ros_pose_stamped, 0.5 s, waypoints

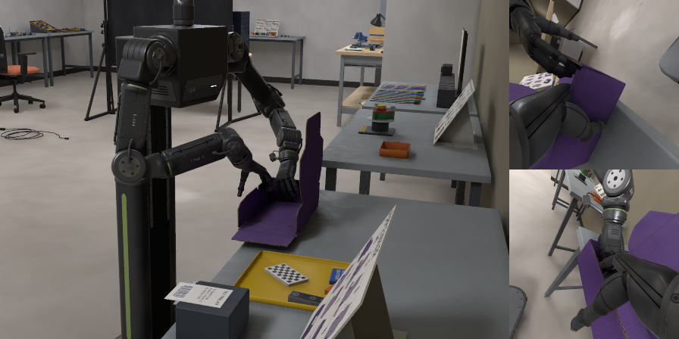R 300 11 884, -5 7 -100, 42 91 5, 81, tips 13 -10 103, 17 88 104, 4 88 105, -11 88 102, -23 87 86. L 365 132 839, 36 3 -93, -3 100 2, 3, tips 14 -27 103, 17 -44 105, 4 -42 103, -10 -39 101, -22 -40 91. Base. Camera 1200 -1564 1458, -48 84 -27, 87 50 2
right_pose: {position: {x: 0.3003, y: 0.0106, z: 0.8838}, orientation: {x: -0.214, y: -0.976, z: -0.031, w: 0.032}}
right_gripper: {position: 0.0806}
right_thumb: {thumb_x: 0.0128, thumb_y: -0.0098, thumb_z: 0.1035}
right_index: {index_x: 0.0168, index_y: 0.0884, index_z: 0.1039}
right_middle: {middle_x: 0.0035, middle_y: 0.0884, middle_z: 0.1051}
right_ring: {ring_x: -0.0105, ring_y: 0.0883, ring_z: 0.1017}
right_little: {little_x: -0.0234, little_y: 0.0869, little_z: 0.0863}
left_pose: {position: {x: 0.3650, y: 0.1319, z: 0.8391}, orientation: {x: -0.012, y: 0.982, z: 0.014, w: 0.186}}
left_gripper: {position: 0.0029}
left_thumb: {thumb_x: 0.0138, thumb_y: -0.0273, thumb_z: 0.1032}
left_index: {index_x: 0.0172, index_y: -0.0439, index_z: 0.1051}
left_middle: {middle_x: 0.0044, middle_y: -0.0416, middle_z: 0.1034}
left_ring: {ring_x: -0.0096, ring_y: -0.0389, ring_z: 0.1008}
left_little: {little_x: -0.0225, little_y: -0.0401, little_z: 0.0909}
base: {forward: 0.0000, left: 0.0000, turn_left: 0.000}

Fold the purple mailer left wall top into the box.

right_pose: {position: {x: 0.2945, y: 0.0102, z: 0.8833}, orientation: {x: -0.213, y: -0.976, z: -0.031, w: 0.033}}
right_thumb: {thumb_x: 0.0125, thumb_y: -0.0094, thumb_z: 0.1038}
right_index: {index_x: 0.0189, index_y: 0.0803, index_z: 0.1062}
right_middle: {middle_x: 0.0035, middle_y: 0.0879, middle_z: 0.1056}
right_ring: {ring_x: -0.0106, ring_y: 0.0883, ring_z: 0.1017}
right_little: {little_x: -0.0235, little_y: 0.0869, little_z: 0.0865}
left_pose: {position: {x: 0.3653, y: 0.1333, z: 0.8353}, orientation: {x: -0.012, y: 0.982, z: 0.014, w: 0.186}}
left_gripper: {position: 0.0000}
left_thumb: {thumb_x: 0.0188, thumb_y: -0.0621, thumb_z: 0.0842}
left_index: {index_x: 0.0160, index_y: -0.0229, index_z: 0.0931}
left_middle: {middle_x: 0.0041, middle_y: -0.0338, middle_z: 0.0984}
left_ring: {ring_x: -0.0094, ring_y: -0.0367, ring_z: 0.0995}
left_little: {little_x: -0.0225, little_y: -0.0399, little_z: 0.0908}
